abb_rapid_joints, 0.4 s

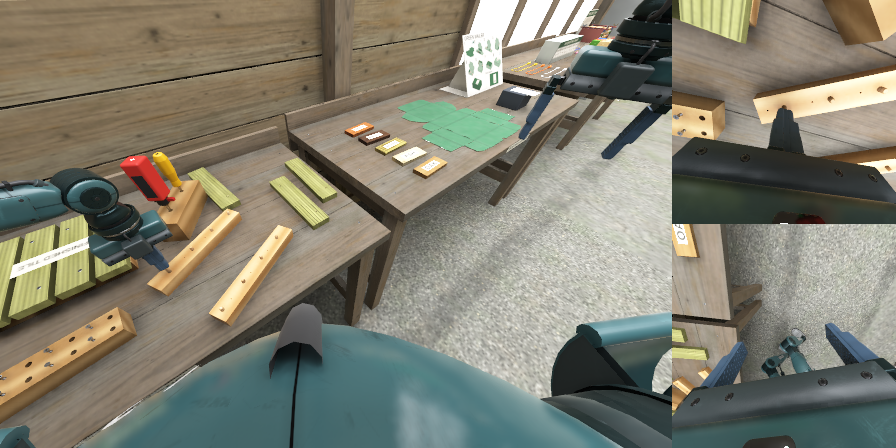R joints 122 71 -99 89 -79 112 -121, 421 -444 316, 1 1 -100, -64 -77 -1, 110. L joints 103 65 -120 104 91 -71 73, 433 349 66, 0 0 -100, 59 -81 0, 0. Torso joints 333. Base. Camera 108 -10 500, 67 -8 -73, -12 -99 0
T_ROB_R: MoveAbsJ [122.5,71.3,-98.8,89.1,-79.4,111.5,-121.4], vmax, fine, tool0;
T_ROB_R: g_MoveTo 110.0;
T_ROB_L: MoveAbsJ [103.3,65.2,-120.2,103.9,91.1,-71.1,72.9], vmax, fine, tool0;
T_ROB_L: g_MoveTo 0.0;
Set_torso [332.5];
Set_base [0.0,0.0,0.0];

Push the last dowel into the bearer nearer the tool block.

T_ROB_R: MoveAbsJ [122.3,70.9,-98.9,88.7,-79.4,111.4,-121.4], vmax, fine, tool0;
T_ROB_L: MoveAbsJ [100.4,64.2,-120.6,102.3,90.1,-68.4,72.7], vmax, fine, tool0;
Set_base [0.0,0.1,0.0];
